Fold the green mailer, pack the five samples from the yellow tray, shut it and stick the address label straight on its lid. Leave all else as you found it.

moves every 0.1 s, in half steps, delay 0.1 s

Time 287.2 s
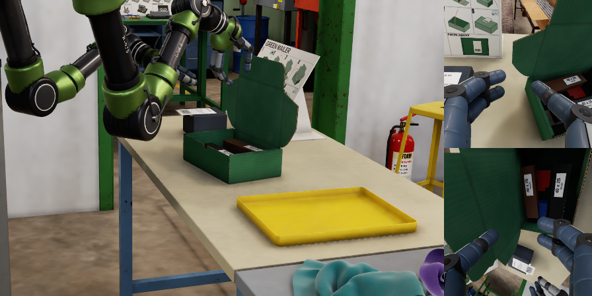C515 R513577730534588533424546454048t500467646i512532647m488532647e454589643 L479595771586547520523500403032t500525645i512477646m488476647e381596709

R551412532499512468500
R530446517
hold
hold
hold
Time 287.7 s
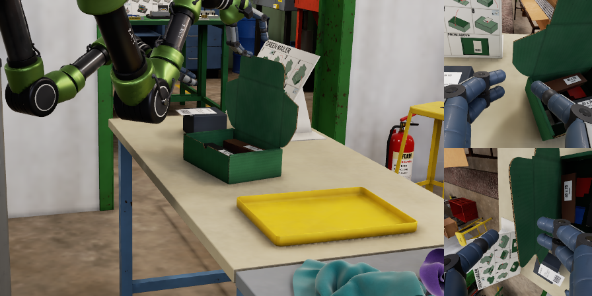C515 R522563735550581530430558458048t500467646i512532647m488532647e457585651 L479595771586547520523499403032t500525645i512477646m488476647e381596709

hold
R499500498
R500502500t500505500i500495500m500495500
R508516504500500503500t500503499i500497499m500497499
R519532508496500505500t500507499i500494499m500494499
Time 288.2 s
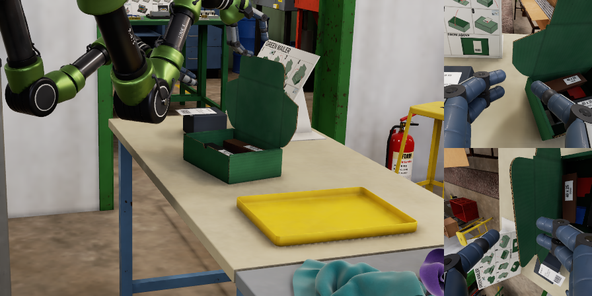C515 R522563735550581530430558458044t500469646i512530647m488530647e457585650 L479595771586547520523499403032t500525645i512477646m488476647e381596709

R527544512496500508500t500502500i500498500m500499500
R528546514496500508500t500505499i500496499m500496499
R520542510498500507500t500501500i500499500m500499500
R512538506498500504500t500499500
R504532499t500498501i500501501m500501501
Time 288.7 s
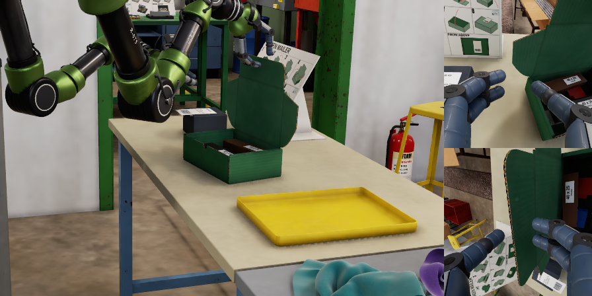C515 R527574739545585528427553456035t500474645i512526646m488526646e459584650 L479595771586547520523500403032t500525645i512477646m488476647e381596709

R500528497
R499518496
R500508497
hold
hold
